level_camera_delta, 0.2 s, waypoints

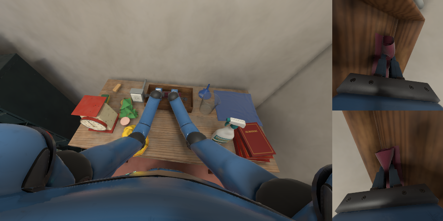R 70 707 641, 9 67 74, -8 75 -66, 15. L -49 707 656, 9 67 74, 8 -74 66, 14. Base. Camera 750, 0 83 56, 100 0 0

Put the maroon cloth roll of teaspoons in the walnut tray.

R501503505503500500497 L501503504503500500497
